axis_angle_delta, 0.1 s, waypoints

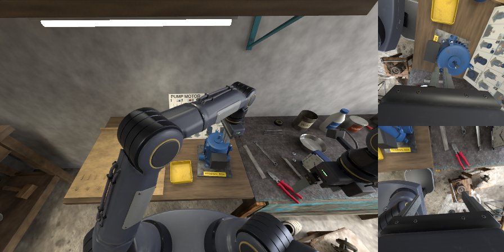R 173 -381 1171, 0 0 -100, 0 -100 0, 104. L 401 -178 1119, 0 0 -100, 99 16 0, 9. Base. Camera 51 -6 1575, 69 -2 -73, -3 -100 0

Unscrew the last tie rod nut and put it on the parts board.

right position: 0.0 0.0 0.0; rotation: -0.91 -0.42 0.00 0.1
left position: -0.7 5.5 -0.2; rotation: 0.00 0.01 -1.00 11.6; gripper: 0.0
base: 0.0 0.1 0.0
